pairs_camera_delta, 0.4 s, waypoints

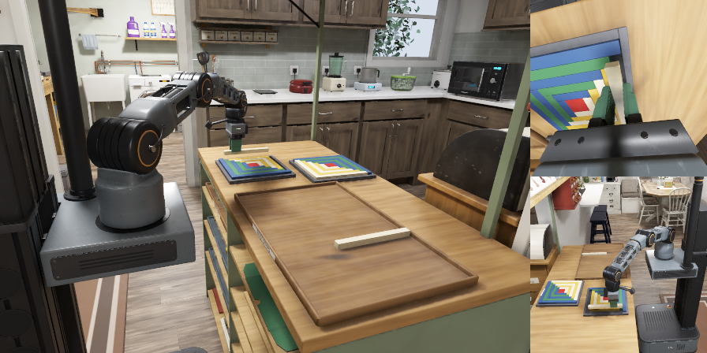R -117 -113 1353, -2 94 34, -33 -33 88, 17. Base. Camera 435, 2 -94 -35

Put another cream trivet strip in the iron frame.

position x=-2 y=+6 z=+10 rotation rx=+0.3 ry=+0.0 rz=+0.0 grip=-17 | base forward=+0 left=+0 turn_left=+0.0
